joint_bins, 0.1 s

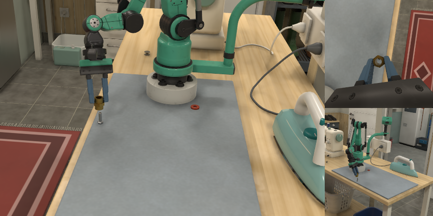R joints 61 9 151 25 86 99, 185 -174 66, 41 14 -90, 32 -95 0, 23. Camera 1073 15 535, -88 -3 -48, -6 100 5

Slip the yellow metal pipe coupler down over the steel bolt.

126 130 130 128 127 130 44
